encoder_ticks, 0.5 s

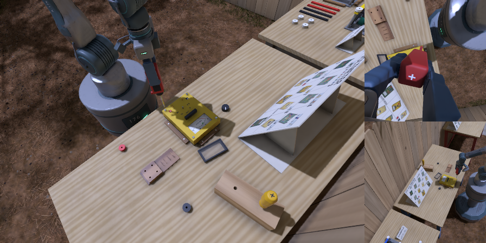R joints -22 -15 133 0 61 -38, 296 106 237, 1 0 -100, -87 50 -1, 41. Torso joints 100. Base. Camera 791 -85 697, -49 25 -84, 62 78 -13
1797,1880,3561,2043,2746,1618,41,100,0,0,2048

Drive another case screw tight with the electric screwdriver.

1798,1887,3577,2042,2722,1619,27,100,0,0,2048
